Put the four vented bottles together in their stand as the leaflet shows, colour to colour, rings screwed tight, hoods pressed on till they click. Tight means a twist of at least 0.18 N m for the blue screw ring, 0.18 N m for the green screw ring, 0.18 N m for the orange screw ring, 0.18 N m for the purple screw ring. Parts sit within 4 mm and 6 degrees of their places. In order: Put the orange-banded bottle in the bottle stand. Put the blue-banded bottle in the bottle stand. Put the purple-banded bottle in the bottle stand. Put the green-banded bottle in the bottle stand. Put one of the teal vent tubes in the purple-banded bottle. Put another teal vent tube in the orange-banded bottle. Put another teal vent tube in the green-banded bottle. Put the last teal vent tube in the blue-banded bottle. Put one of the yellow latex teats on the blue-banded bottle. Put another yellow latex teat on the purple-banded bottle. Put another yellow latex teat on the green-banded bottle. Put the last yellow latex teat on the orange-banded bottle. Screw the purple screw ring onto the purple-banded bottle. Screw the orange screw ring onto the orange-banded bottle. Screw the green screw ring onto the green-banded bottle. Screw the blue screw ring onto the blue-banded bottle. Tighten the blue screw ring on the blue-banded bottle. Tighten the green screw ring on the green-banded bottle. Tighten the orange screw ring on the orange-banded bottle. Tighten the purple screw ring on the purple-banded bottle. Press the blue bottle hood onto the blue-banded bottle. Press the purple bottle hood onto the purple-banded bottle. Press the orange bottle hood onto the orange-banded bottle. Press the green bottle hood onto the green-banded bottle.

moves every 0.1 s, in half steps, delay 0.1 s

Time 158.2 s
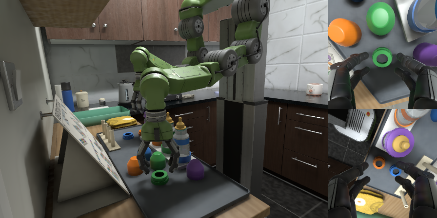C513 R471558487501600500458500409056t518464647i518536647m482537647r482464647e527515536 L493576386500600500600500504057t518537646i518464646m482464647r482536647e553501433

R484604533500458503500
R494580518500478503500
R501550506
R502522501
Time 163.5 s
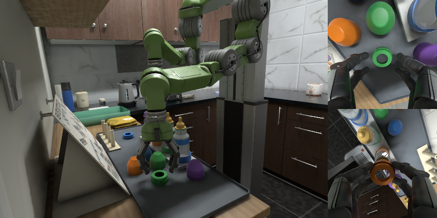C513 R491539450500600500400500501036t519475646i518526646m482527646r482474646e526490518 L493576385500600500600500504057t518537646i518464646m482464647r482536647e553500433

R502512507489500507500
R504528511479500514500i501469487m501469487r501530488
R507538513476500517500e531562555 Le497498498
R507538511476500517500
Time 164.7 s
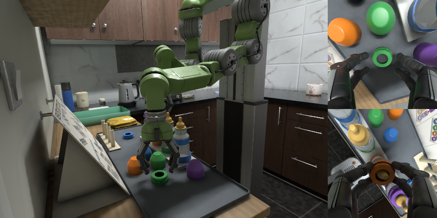C513 R491552451487597481401487503036t519475646i518526646m482526646r482474646e532504529 L493576385500600500600500504057t518537646i518464646m482464647r482536647e553500433

R496506495528500481500i501469487m501469487r501531488
R497508498524508483500i501469487m501469487r501531488
R502510501511550489500i502469487m502469487r502531488
R504512505504594495500i502469487m502470488r502531488
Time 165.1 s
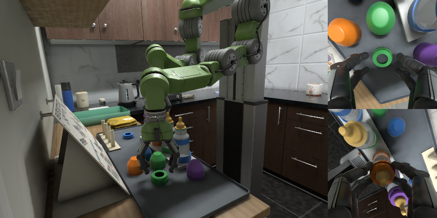C513 R490554450500600499400500507035t519475646i518526646m482526646r482474646e526499519 L492576385500600500600500504057t518537646i518464646m482464647r482536647e553500433

R502512507500616500500i502469487m502470488r502531488
R501512506500622500500i502469487m502470488r502531488
R501512506500624500500i502469487m502470488r502531488
R499512504501624498500i502469487m502470488r502531488
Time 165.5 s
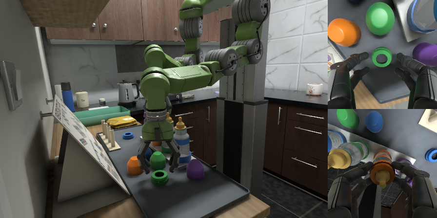C513 R491554450500600499438501578035t519475646i518526646m482526646r482474646e526504518 L493576386500600500600500504057t518537646i518464646m482464647r482536647e553500433

R501512506501622498500i502469487m502470488r502531488
R501512506503622500500i502469487m502470488r502531488
R501512506502622501500i502469487m502470488r502531488
R502512504500622500500i502469487m502470488r502531488
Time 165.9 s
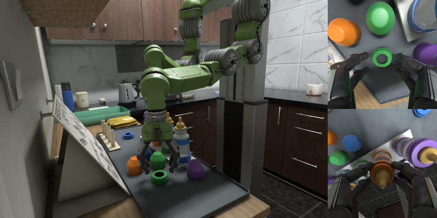C513 R490554450500600500520500598035t519475646i518526646m482526646r482474646e526507517 L493576385500600500600500504057t518537646i518464646m482464647r482536647e553500433

R501510506500624500500i502469487m502470488r502531488
R501510506501624498500i502469487m502470488r502531488
R502510504501622498500i502469487m502470488r502531488
R502512504500622500500i502469487m502470488r502531488
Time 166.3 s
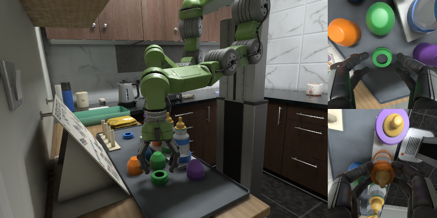C513 R491554450500600500589500547035t519475646i518526646m482526646r482474646e525511516 L493576385500600500600500504057t518537646i518464646m482464647r482536647e553500433

R501512506500622500500i502469487m502470488r502530488
R501510506501622498500i502469487m502470488r502530488
R501510506501624498500i502469488m502470488r502531488
R501512506501624498500i502469488m502470488r502531488
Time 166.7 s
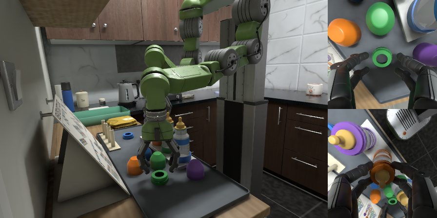C513 R491554450500600500592500462035t519475646i518526645m482526646r482474646e525515515 L493576386500600500600500504057t518537646i518464646m482464647r482536647e553500433

R501510506500622500500i502469487m502470488r502530488
R501510506500622500500i502469487m502470488r502530488
R501510506500622500500i502469487m502470488r502531488e500510500
R501510506501622498500i502469487m502470488r502531488e500502503 Le498504499
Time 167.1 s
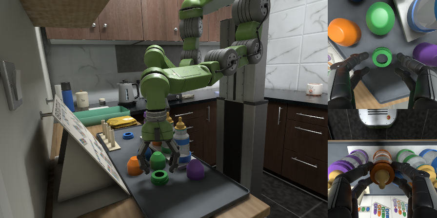C513 R491555450500600500529500404035t519475646i518526645m482526646r482474646e524517515 L493576385500600500600500504057t518537646i518464646m482464647r482536647e553500433

R501510506500624500500t499521492i502469487m502470488r502531488e502502504
R501510506500624500500i502469487m502470488r502531488e502506504
R501510506500622500500i502469487m502470488r502531488e504506505
R501510506500622500500i502469488m502470488r502531488
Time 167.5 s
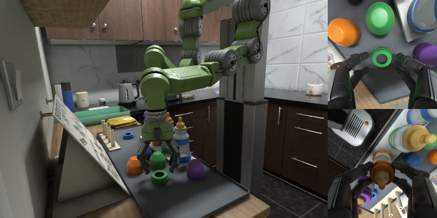C513 R491555450500600500445500417035t519474646i518526645m482526646r482474646e524517515 L493576385500600500600500504057t518537646i518464646m482464647r482536647e553501433

R501510506500622500500i502469488m502470488r502531488
R501510506500614500500t499516495i502476492m502477492r502524492
R501504506500574500500t500506498i501492498m501492498r501508498
R501498506500530500500t500499500i500501500m500501500r500500501
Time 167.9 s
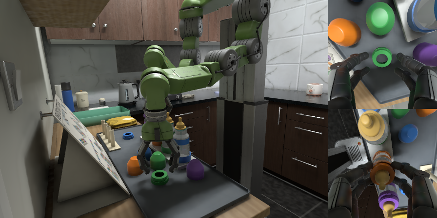C513 R491555450500600500401500483036t519474646i518526646m482526646r482473646e524519514 L493576385500600500600500504057t518537646i518464646m482464647r482536647e553501433

R501496506t500499500i500501500m500501500r500499500
Rt500499500i500501500m500501500r500499500
Rt500498500i500502500m500501500r500498500
Rt500495500i500505500m500505500r500495500
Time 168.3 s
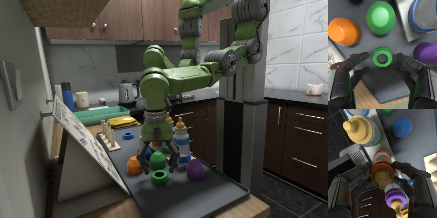C513 R490554450500600500401500489041t519472646i518529646m482529646r482471646e524519514 L492576385500600500600500504057t518537646i518464646m482464647r482536647e553501433

Rt500493500i500507500m500507500r500493500
hold
Ri500503501m500503501r500497500
R500496503500496500500t500499501 L500504503
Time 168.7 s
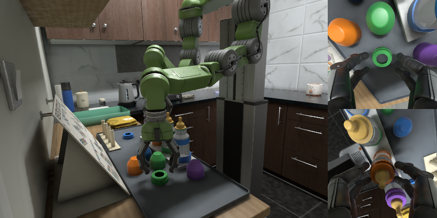C513 R491554450500600500401500489054t519465646i518535646m482535646r482465646e524519514 L493576385500600500600500504057t518537646i518464646m482464647r482536647e553501433

R500484503500478500500 L500520503
R502466504500458500500t500499500i500501500m500501500r500499500 L502534501
R501448508499446502500 L502536501
R498440516500440500500 L503528502t500497500i500503500m500503500r500496500
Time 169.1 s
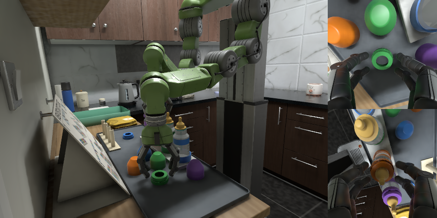C513 R491550450500600500405500469056t519464647i518536647m482536647r482464646e524514515 L492581385500600500600500504057t518537646i518464646m482464647r482536647e552502432

R488456544500436500500 L502518504t500491500i500509500m500509500r500491500
R475478572500432500500 L500510503t500488500i500512500m500512500r500488500
R452494584500424500500 Lt500488500i500512500m500512500r500488500
R430504583502418501500 Lt500496499i500507498m500508498r500491498
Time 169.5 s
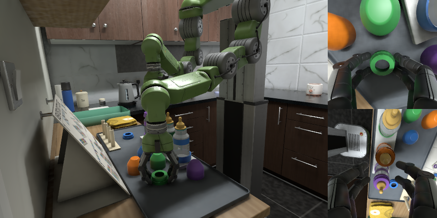C513 R487542460500600499430499429057t519463646i518536647m482536647r482464646e525507523 L493584385500600500600500504040t518528647i518472647m482471647r482529647e552503432

R411526568502414501500 Lt500488496i500518494m500520494r500480494
R401550552502414501500 Lt500480492i500530488m500532487r500470487
R397582541502414501500 Lt500478491i500531487m500532486r500468486
R398606540502416501500 L502496501i500530488m500532487r500469487
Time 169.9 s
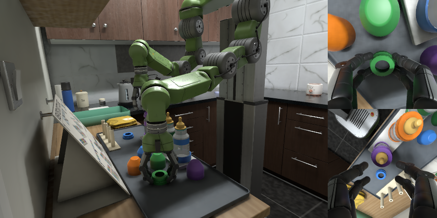C513 R465552474501600500492500400057t519463646i518536647m482536647r482464646e519508526 L492585385500600500600500504036t519526646i518474646m482473646r482526646e552503432

R410614541499422502500 L503482502
R429602539498436503500 L502460507500492500500t499480493
R459574526498462503500 L506424525500468500500
R485544513499484504500 L512392547500440500500
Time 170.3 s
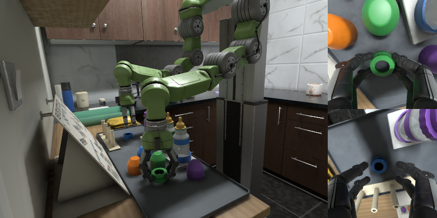C513 R450572481502600500535500406057t519463646i518536647m482536647r482464646e512513527 L492579386500600500600500508036t519526646i518474646m482473646r482526646e554501434

R499518504 L517368569500412500500
L519362583503394500500
L518374585504388498500e528454539
L516394581504390498500e521478534
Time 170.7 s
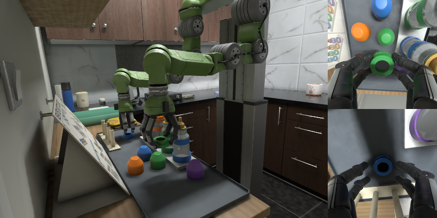C513 R450575482500600500538500408057t519463646i518536647m482536647r482464646e512514527 L495553400498600499574502567036t519526646i518474646m482473646r482526646e562491444

L516426581502388497500e521500532
L516454584504386498500
L519478586504384498500
L519490586504386498500
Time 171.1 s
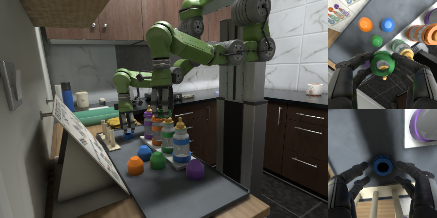C513 R449576481500600500538500408057t519463646i518536647m482536647r482464646e512515527 L498539417499600499503501600036t519526646i518474646m482473646r482526646e568493452

L517500572501404498500
L514504554501428498500
L507504531501458498500
hold
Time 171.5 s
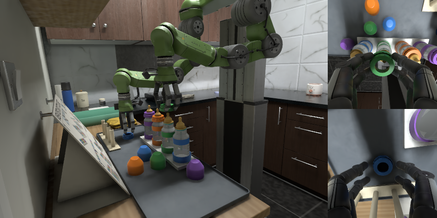C513 R450575482500600500538500408057t519463646i518536647m482536647r482464646e512515527 L501539431500600499444500583036t519526646i518474646m482473646r482526646e572496456

hold
hold
hold
L503498502502500501500
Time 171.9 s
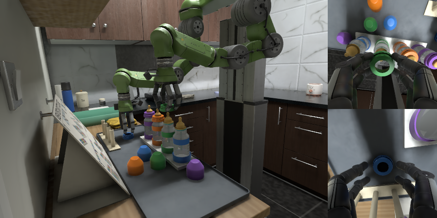C513 R449576481500600500538500407057t519463646i518536647m482536647r482464646e512515527 L501539431500600500442501581036t519526646i518474646m482473646r482526646e572496456

R504498501
hold
hold
hold
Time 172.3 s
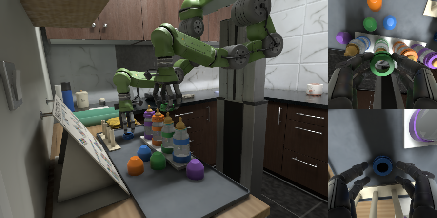C513 R450575481500600500538500407057t519463646i518536647m482536647r482464646e512515527 L501539431500600500442500581036t519526646i518474646m482473646r482526646e572496456

L507514501495500509500
L513530503491500521500
L516538505491500528500
L513536505491500528500
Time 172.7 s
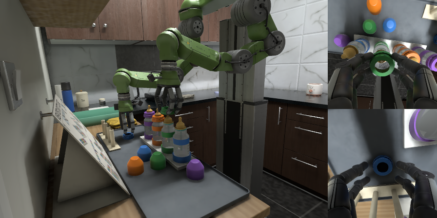C513 R450576481500600500538500407057t519463646i518536647m482536647r482464646e512515527 L502544431488599496442496581036t519526646i518474646m482473646r482526646e580503459

L510534503493500522500
L504528501493500515500
L501520498495500509500
L497516500
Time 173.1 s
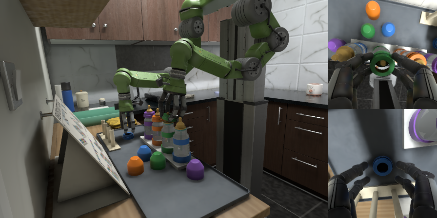C513 R450576481500600500538500407057t519463646i518536647m482536647r482464646e512515527 L503550431476597491443493582036t519526646i518474646m482473646r482526646e588509462

Re500498500 L496510499501500498500e488524496
L494506501502500494500i501530488m501531488r501470488
L494504498506500482500i501530488m501531488r501470488
L494506498509500472500i501530488m501531488r501469488
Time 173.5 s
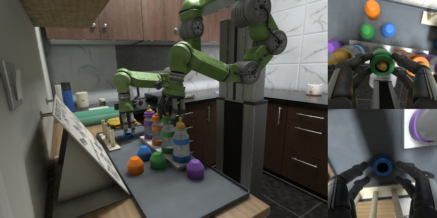C513 R450575481500600500538500407057t519463646i518536647m482536647r482464646e512515527 L502552431481598493442495582036t519526646i518474646m482473646r482526646e584511460

L494506498512500469500i501530488m501531488r501469488
L497508500509508472500i501530488m501531488r501469488
L500510500504546482500i501530488m501531488r501470488
L504512501499590494500i501530488m501531488r501470488
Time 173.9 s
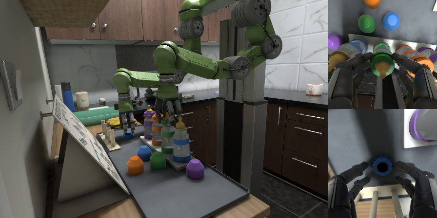C513 R449576481500600500538500407057t519463646i518536647m482536647r482464646e512515527 L501554431500600500453500588036t519526646i518474646m482473646r482526646e573506456

L506512502500614500500i501530488m501531488r501469488
L506512502500618500500i501530488m501531488r501469488
L504512501500618500500i501530488m501531488r501470488
L504512501501620498500i502530488m502531488r502470488
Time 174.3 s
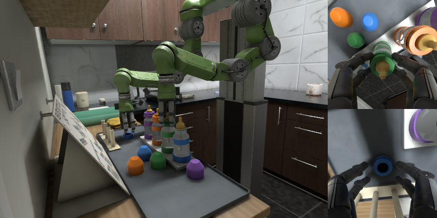C513 R450575482500600500538500407057t519463646i518536647m482536647r482464646e512515527 L501554431499600499533501594036t519526646i518474646m482473646r482526646e572510456

L504512501501620498500i502530488m502531488r502470488
L504512501500620500500i502530488m502531488r502470488
L504512501500618500500i502530488m502531488r502470488
L504512501498618499500i502530488m502531488r502470488
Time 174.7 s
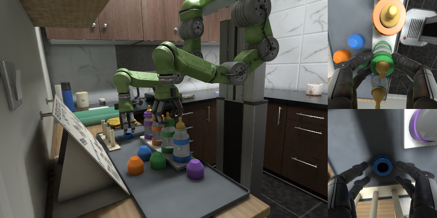C513 R450575482500600500538500407057t519463646i518536647m482536647r482464646e512515527 L501554431499600500593501537036t519526646i518474646m482473646r482526646e572513456

L504512501498618499500i502530488m502531488r502470488
L504512501501620498500i502530488m502531488r502470488e500508500
L504512501501620498500i502530488m502531487r502470488e503500500
L504512501500620500500i502530488m502531488r502470488e505502504
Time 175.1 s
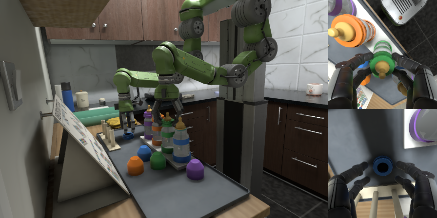C513 R450575482500600500538500408057t519463646i518536647m482536647r482464646e512514527 L501554431500600500589500454036t519526646i518474646m482473646r482526646e571514455

L504512501500618500500i502530488m502531488r502470488e503508502
L503512502500618500500i502530488m502531488r502470488e502508501
L503512502500618500500i502530488m502531488r502470488e502506501
L503512502500620500500i502530488m502531488r502470488e503506502
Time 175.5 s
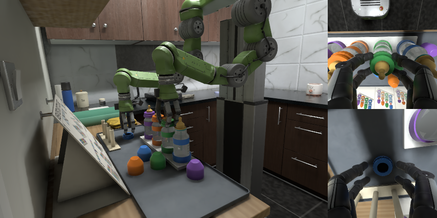C513 R450575482500600500538500407057t519463646i518536647m482536647r482464646e512514527 L501554431500600500514500401036t519526646i518474646m482473646r482526646e571514455

L504512501500620500500i502529488m502531488r502470488e503506502
L503512502500620500500i502530488m502531488r502470488e503506502
L503512502500618500500i502529489m502531488r502470488e503506502
L503512502500618500500i502529489m502531488r502470488e503508502
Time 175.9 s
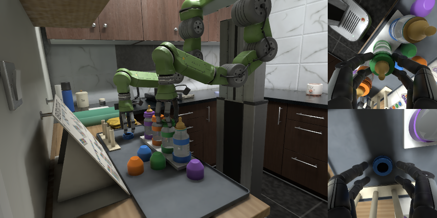C513 R450575482500600500538500407057t519463646i518536647m482536647r482464646e512514527 L501555431500600500442500418036t519526646i518474645m482473646r482526646e571514455

L504512501500618500500i502529489m502531488r502470488e503506502
L505510504500618500500i502529489m502531488r502470488e505506504
L505512504500618500500i502529489m502531488r502470488
L503512502500620500500i502529489m502531488r502470488
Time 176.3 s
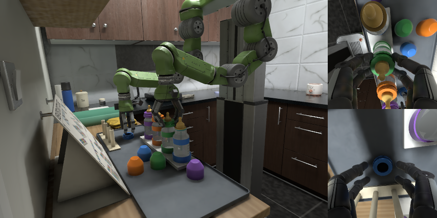C513 R450576481500600500538500407057t519463646i518536647m482536647r482464646e512514527 L501555431500600500401500489036t519526646i518474646m482473646r482526646e571515455

L504512501500620500500i502530489m502531488r502470488
L506510502500612500500t499484495i502523492m502524492r502477492
L506504502500572500500t500495498i501508498m501509498r501492498
L503498502t500501500i500499500m500499500r500500501
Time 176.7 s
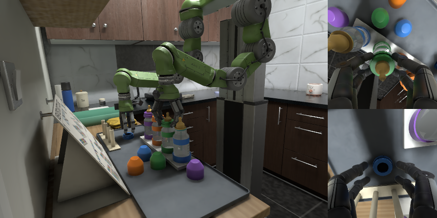C513 R450576481500600500538500407057t519463646i518536647m482536647r482464646e512514527 L501555431500600500420500559038t519527646i518473646m482473646r482527646e570518455

L503498502t500501500i500499500m500499500r500501500
L503498502500500500500t500501500i500499500m500499500r500501500
Lt500502500i500499500m500498500r500501500
Lt500505500i500494500m500495500r500505500
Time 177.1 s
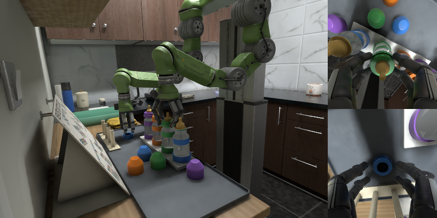C513 R450576481500600500538500407057t519463646i518536647m482536647r482464646e512514527 L501554431500600500420500560041t519529646i518471646m482470646r482529646e570517455

Lt499507500i500492500m500493500r500507500
Lt499505500m500495500
Li500497500r500503500
R502512501 L503490500500488500500t500500501i500499501
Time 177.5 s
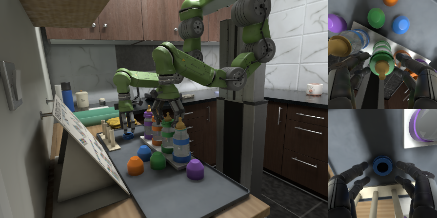C513 R450576481500600500538500407057t519463646i518536647m482536647r482464646e512514527 L501554431500600500420500560054t518535646i518464646m482465646r482535646e570517455

R503530500 L503478500500466500500t500500501
R503538500 L503454500500450500500
R502534501i500499500m500499500 L504428498500444500500
R502524501t500506500i500494500m500494500r500506500 L512424481500440500500
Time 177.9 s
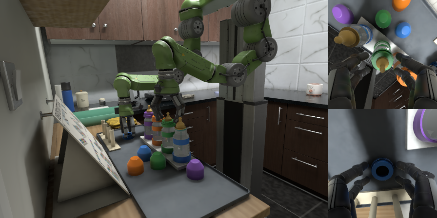C513 R450582481500600500538500407057t519463646i518536647m482536647r482464646e512516527 L502545430500600500405500532055t518535647i518464647m482465646r482535646e570510455

R503514502t500511500i500488500m500488500r500512500e500506500 L524440456500434500500e507434491
R504508501t500511500i500488500m500488500r500512500e498508499 L534464433501424498500e511454486
Rt500508500i500493500m500493500r500508500e498506499 L543484419500414500500e509472482
Rt500505498i500491497m500491497r500509497e500506500 L545498413500410500500e508488481
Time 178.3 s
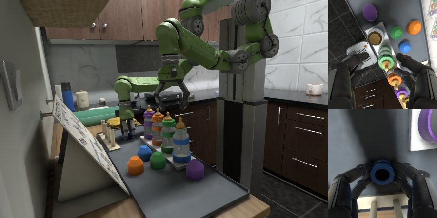C513 R450584481500600500538500408040t519472647i518528647m482528647r482471647e512517527 L508537418500600500402500478055t518535647i518464647m482465646r482535646e572500452

Rt500513495i500479492m500479492r500522492 L545500413500410500500e501498476
Rt500521491i500468486m500468486r500532486 L545498413498408499500
Rt499521493i500469488m500470488 L545500413498408499500
R502490501t499520493r500531488 L545498413498408499500e496494466
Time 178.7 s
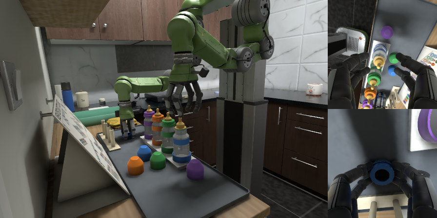C513 R450585481500600500538500407036t519474645i518526646m482526646r482473646e512518527 L517537399500600501437501422055t518535647i518464647m482465646r482535646e573498447

R502474501 L546498414498408499500e494496462
R504446498500490500500 L546498414498408499500
R512416491500478500500 L545498413497408500500
R524390476500450500500 L545502413497408500500
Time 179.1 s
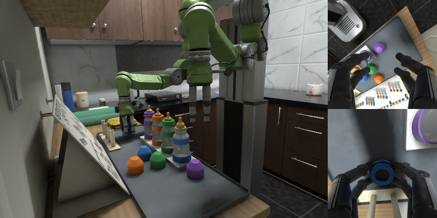C513 R451574480500600500545500411036t519474645i518526646m482526646r482473646e513515527 L527537381500600501500501400055t518535647i518464647m482465646r482535646e572496439

R538372458501418498500 L545502413498408499500
R549370447501398498500 L539510427498422499500
R551376444501390498500 L529520444497440500500
R551398444501388498500 L516520470497464500500
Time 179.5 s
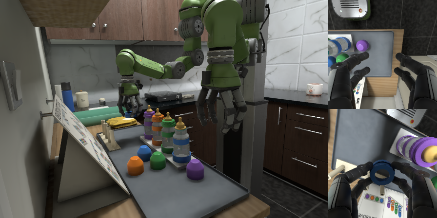C513 R460549470499600500590500457036t519474645i518526646m482526646r482473646e515504522 L535540365500600501554501416055t518535647i518464647m482465646r482535646e572493430

R550426445501388498500 L506508489
R552458447501388498500 L500500503497498500500
R552482447501390498500
R552496447500390500500 L499498504
